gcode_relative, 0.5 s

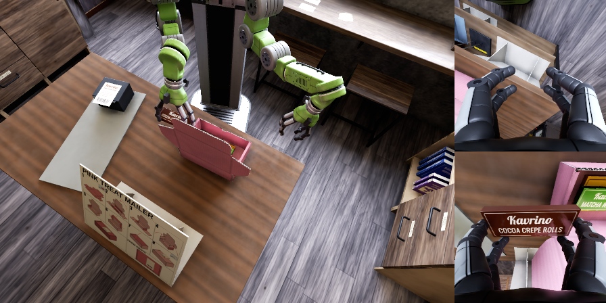R 532 -57 126, 32 -9 -94, 24 97 -1, 126, tips 18 -75 146, 18 76 145, -18 58 150, -18 -49 151. L 441 402 50, 14 -28 -95, 0 96 -28, 50, tips 19 33 147, 18 -33 147, -18 -33 147, -18 33 147. Base. Camera 1005 223 880, -45 -6 -89, -19 98 3

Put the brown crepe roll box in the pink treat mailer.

T1 G91 G1 X48.4 Y120.4 Z2.3 A0.7 B2.8 C-2.5 S120.7
T1 M100 (thumb) 0.0 1.4 0.1
T2 G91 G1 X0.0 Y0.0 Z0.0 A0.0 B0.0 C0.0 S50.1
